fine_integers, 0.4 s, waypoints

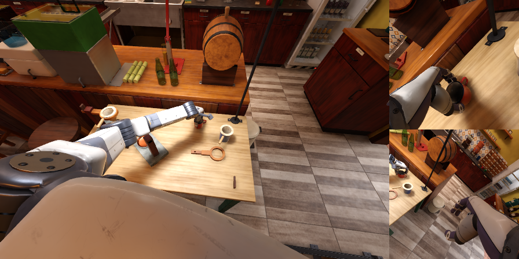R 530 -341 1309, 0 0 -100, 91 43 0, 46, tips 15 16 124, 24 77 125, 7 77 125, -10 40 66, -22 40 59. L 650 233 850, 0 0 -100, -100 -6 0, 60, tips 15 -9 125, 24 -85 126, 6 -84 125, -10 -40 66, -22 -39 60. Base. Camera 116 29 1560, 53 23 -82, 40 -92 0
53006,-34052,130860,-16836,-26512,40,4641,1532,1581,12428,2393,7704,12534,659,7740,12501,-1006,3987,6595,-2164,3950,5900,64969,23258,84980,-22864,21529,1,6004,1520,-924,12452,2367,-8461,12552,639,-8394,12532,-977,-4046,6646,-2169,-3934,6003,0,0,0

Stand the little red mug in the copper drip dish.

53008,-34046,130888,-16836,-26512,40,4640,1536,1589,12430,2395,7689,12533,654,7774,12499,-1014,4050,6518,-2114,3955,5915,64976,23263,84984,-22864,21528,1,3812,1519,-1495,12453,2374,-7829,12506,636,-7821,12497,-985,-4036,6587,-2154,-3936,6012,2,-5,2
